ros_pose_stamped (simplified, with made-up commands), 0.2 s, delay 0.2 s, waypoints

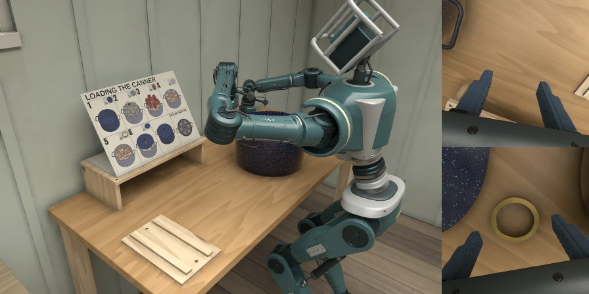R 593 -192 59, 0 -1 -100, -77 64 0, 90. L 378 258 258, 0 0 -100, -23 97 0, 58. Base. Camera -333 1158 765, 56 -69 -45, -77 -64 1
right_pose: {position: {x: 0.5933, y: -0.1921, z: 0.0594}, orientation: {x: 0.422, y: -0.906, z: 0.003, w: 0.003}}
right_gripper: {position: 0.0901}
left_pose: {position: {x: 0.3780, y: 0.2576, z: 0.2582}, orientation: {x: 0.117, y: -0.993, z: -0.001, w: 0.001}}
left_gripper: {position: 0.0579}
base: {forward: 0.0000, left: 0.0000, turn_left: 0.000}

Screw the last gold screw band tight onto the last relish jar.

right_pose: {position: {x: 0.5933, y: -0.1915, z: 0.0398}, orientation: {x: 0.422, y: -0.907, z: 0.003, w: 0.003}}
left_pose: {position: {x: 0.3775, y: 0.2574, z: 0.2588}, orientation: {x: 0.116, y: -0.993, z: -0.001, w: 0.001}}
base: {forward: 0.0000, left: -0.0003, turn_left: 0.000}
